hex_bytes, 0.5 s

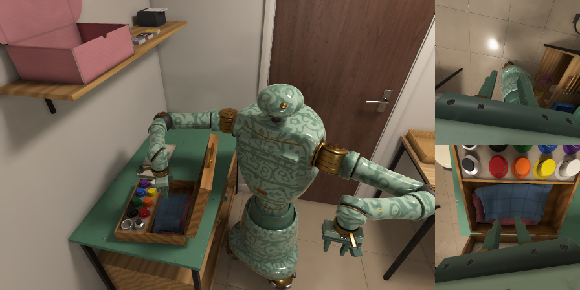R -240 804 733, 0 100 -1, -17 1 99, 29. L 376 803 468, 0 100 0, -96 0 27, 41. Base. Camera 1750, -1 60 80, 100 2 0

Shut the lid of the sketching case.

78888E5257CB7F345EC438008008008008008009F9800800800
